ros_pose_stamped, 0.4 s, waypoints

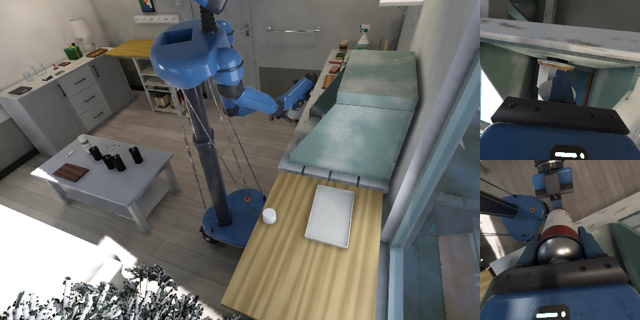R 500 193 1057, -27 28 -92, 72 70 0, 68. L 469 222 929, 64 -67 -38, 72 69 -2, 0. Base. Camera 65 -1308 1993, 0 75 -66, 99 -11 -12
right_pose: {position: {x: 0.4999, y: 0.1933, z: 1.0567}, orientation: {x: -0.381, y: -0.903, z: -0.076, w: 0.182}}
right_gripper: {position: 0.0676}
left_pose: {position: {x: 0.4686, y: 0.2219, z: 0.9289}, orientation: {x: 0.322, y: 0.766, z: -0.224, w: 0.509}}
left_gripper: {position: 0.0000}
base: {forward: 0.0000, left: 0.0000, turn_left: 0.000}

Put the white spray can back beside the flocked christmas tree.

right_pose: {position: {x: 0.4985, y: 0.1906, z: 1.0546}, orientation: {x: -0.386, y: -0.908, z: -0.076, w: 0.147}}
right_gripper: {position: 0.0647}
left_pose: {position: {x: 0.4791, y: 0.2161, z: 0.9319}, orientation: {x: 0.327, y: 0.736, z: -0.230, w: 0.546}}
base: {forward: 0.0000, left: -0.0001, turn_left: 0.000}
